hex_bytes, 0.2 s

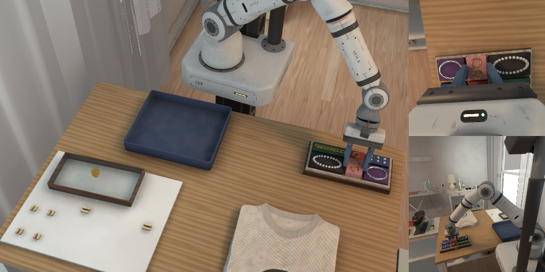R 454 1192 937, -11 93 -36, -96 0 29, 47. Base. Camera 1248, 0 75 66, 100 0 0

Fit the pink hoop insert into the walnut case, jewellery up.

7F87FD815800800800A11800800800
